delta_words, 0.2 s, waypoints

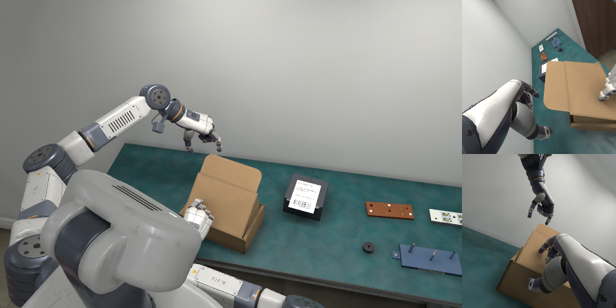R -125 937 704, 8 69 72, 32 -70 63, 41, tips 15 9 124, 15 85 125, 7 44 74, -10 40 66, -22 39 59. L -99 821 863, 11 99 -1, -99 11 2, 47, tips 15 -4 125, 15 -89 125, 7 -43 74, -10 -40 66, -21 -39 59. Camera 1028, -2 70 71, 100 3 0

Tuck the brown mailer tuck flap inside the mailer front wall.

R right 5 down 9 away 13 tipnear 16 ccw 1 tipleft 8 close 1t500499500i500500500m500500500r500500500l500500500 L right 2 down 68 away 12 tipaway 2 cw 1 tipright 1 close 1t499499500i500500500m500500500r500500500l500500500
